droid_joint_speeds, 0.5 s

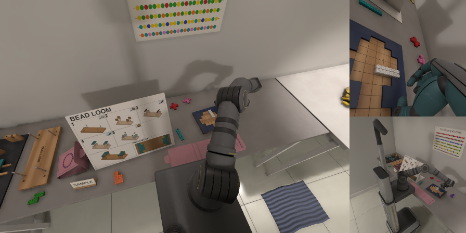R joints 26 64 -34 64 67 85 -131, 468 -270 64, 1 1 -100, 50 87 1, 13, tips 14 21 91, 14 57 92, 5 36 62. Torso joints 582. Base. Camera 10 140 724, 56 -14 -82, -25 -97 0

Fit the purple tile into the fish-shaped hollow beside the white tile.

[0.01, -0.05, -0.08, 0.16, 0.41, -0.72, 0.85, 0.84, 0.000, 0.000, 0.000, 0.000, 0.000, 0.000, 0.000, 0.000, 0.000, 0.001, 0.000, 0.000, 0.000]
